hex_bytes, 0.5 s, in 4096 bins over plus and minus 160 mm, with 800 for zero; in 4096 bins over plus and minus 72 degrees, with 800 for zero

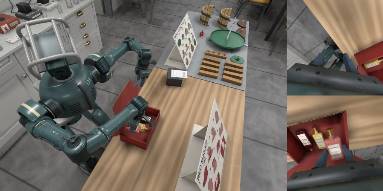R -49 813 488, -17 98 5, -36 -2 -93, 45. L -19 806 825, -15 99 -5, 33 0 -94, 54. Base. Camera 1706, 0 75 66, 100 0 0

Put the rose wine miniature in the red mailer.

8257C3A42800800800AE5800800800800800800824800800800
